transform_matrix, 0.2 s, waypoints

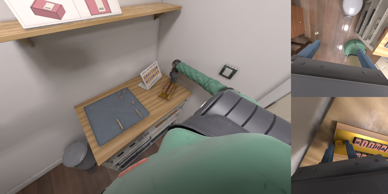R 602 -815 48, 0 0 -100, -76 65 0, 34. L 522 505 285, 0 0 -100, 0 -100 0, 110. Base. Head -38 49. Camera 119 -49 782, 51 -40 -76, -62 -78 0
right matrix: -0.652 -0.759 -0.003 0.602 -0.759 0.652 -0.001 -0.815 0.002 0.001 -1.000 0.048; gripper: 0.034
left matrix: 1.000 0.001 -0.002 0.522 0.001 -1.000 0.001 0.505 -0.002 -0.001 -1.000 0.285; gripper: 0.110
base: 0.000 0.000 0.000
head: -0.672 0.862

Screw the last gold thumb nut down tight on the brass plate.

right matrix: -0.651 -0.759 -0.003 0.603 -0.759 0.651 0.000 -0.815 0.002 0.002 -1.000 0.050
left matrix: 1.000 0.001 -0.003 0.522 0.001 -1.000 0.002 0.505 -0.003 -0.002 -1.000 0.285
head: -0.670 0.862
